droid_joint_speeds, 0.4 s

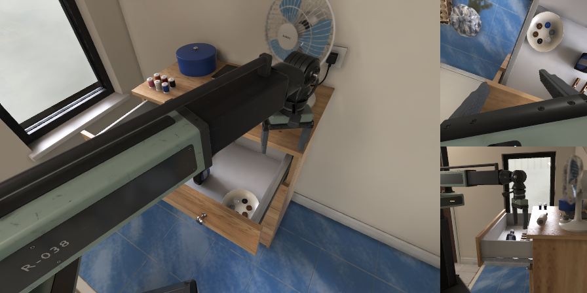R joints -28 182 0 -90 -51, 669 332 219, 0 0 -100, -98 18 0, 104. Torso joints 745. Camera 395 -87 724, 13 68 -72, 97 -23 -4

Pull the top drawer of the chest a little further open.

[-0.33, -0.042, -0.01, -0.01, -0.64, 0.08, 0.000]
